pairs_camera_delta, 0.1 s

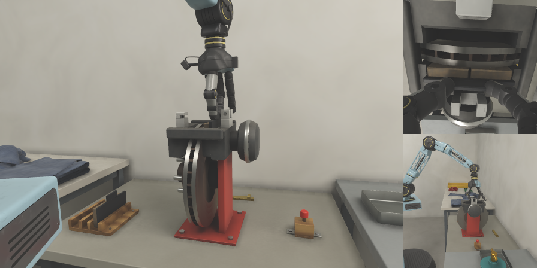R 44 -69 799, 3 99 14, 29 -15 95, 43, tips 0 -34 175, 30 103 173, 0 32 178, -30 105 172. Base. Camera 414, -2 -99 -15

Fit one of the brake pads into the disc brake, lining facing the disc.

position x=+0 y=+11 z=+1 rotation rx=+0.0 ry=+0.0 rz=-0.1 grip=-15 thumb thumb_x=+0 thumb_y=+30 thumb_z=-11 index index_x=+0 index_y=+0 index_z=+0 middle middle_x=+0 middle_y=-44 middle_z=-20 ring ring_x=+0 ring_y=+4 ring_z=-3 | base forward=+0 left=+0 turn_left=+0.0
